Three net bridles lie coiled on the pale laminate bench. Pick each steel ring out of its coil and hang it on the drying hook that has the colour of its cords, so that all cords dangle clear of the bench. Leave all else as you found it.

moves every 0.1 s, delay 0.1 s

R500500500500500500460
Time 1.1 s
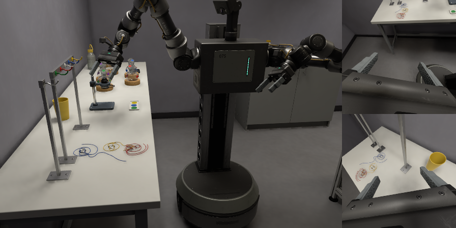C522 R419580558460567437415498552110e478488576 L599588529427562470487532594110e707564553

R501501497500500500460
R503502491500500500460
R506503480501501500460
R510506468501503499460
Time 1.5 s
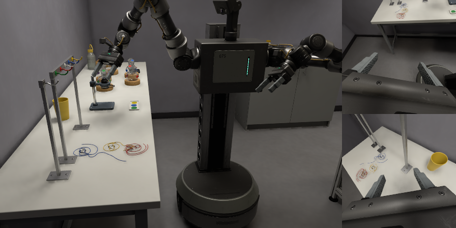C522 R419580555460567437415498552070e478489574 L599588529427562470487532594110e707564553

R513509456502506498469
R516511447504510497500
R517512442506513495500
R519513440506516494500e578548433
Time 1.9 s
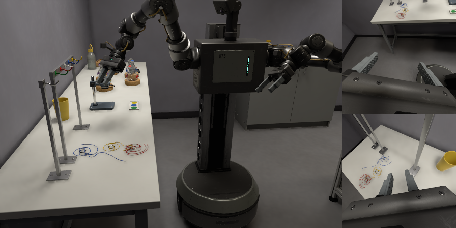C522 R424584537456571444420499560032e492496554 L599587529428562469487532594110e707563553

R519513441506517494500e574550449
R518512442505517494500
R517515442505517493500
R517520444505518492500
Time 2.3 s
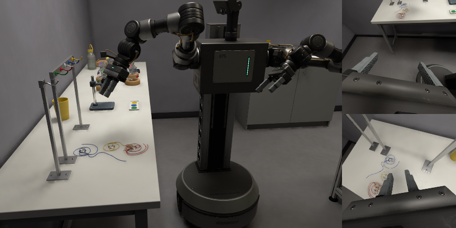C522 R432589514452579461436499576032e520515531 L599588529427562469487532594110e707564553

R515531448504517492500
R513542456503516493500
R509552469502513494500e499534485
R506557481501509496500e496533487
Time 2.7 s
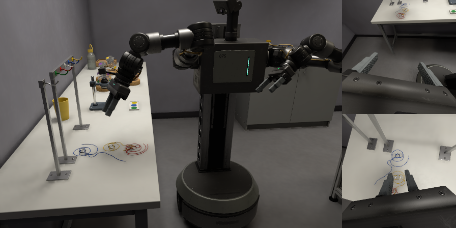C522 R438603494454586477454500589032e529531524 L599588528427562469487532594110e707564553

R503554492500505498500e495534488
R501547498500502499500e497532490
R500534500e496524493
R500523501e498516496
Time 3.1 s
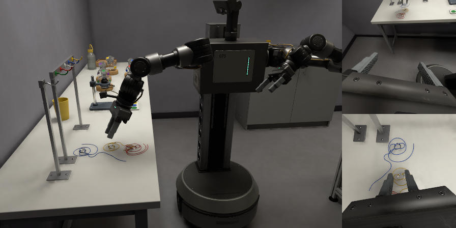C522 R439623491455587481460500592032e528544519 L599588528427562470487532594110e707563553

R500511501e498509498
R500504501e501501500
hold
hold
